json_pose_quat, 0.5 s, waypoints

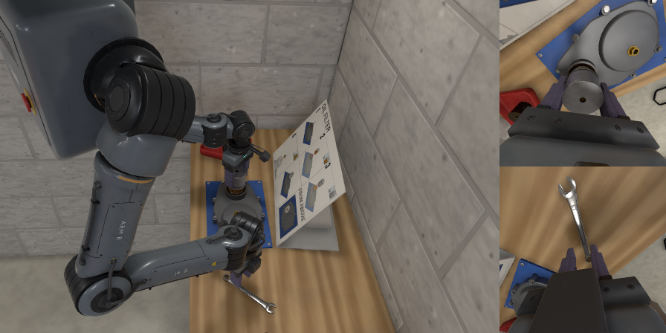R 231 -264 902, 0 0 -100, -97 -23 0, 30. L 407 11 951, -1 0 -100, -96 -28 1, 60. Base. Camera -156 -711 1879, 47 55 -69, 80 -59 7
{"right": {"position": [0.231, -0.264, 0.902], "rotation": [0.001, -0.783, 0.622, 0.000], "gripper": 0.030}, "left": {"position": [0.407, 0.011, 0.951], "rotation": [0.003, 0.799, -0.601, -0.002], "gripper": 0.060}, "base": [0.000, 0.000, 0.000]}

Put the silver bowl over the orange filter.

{"right": {"position": [0.232, -0.264, 0.902]}, "left": {"position": [0.407, 0.012, 0.924], "rotation": [0.002, 0.799, -0.601, 0.000], "gripper": 0.074}}
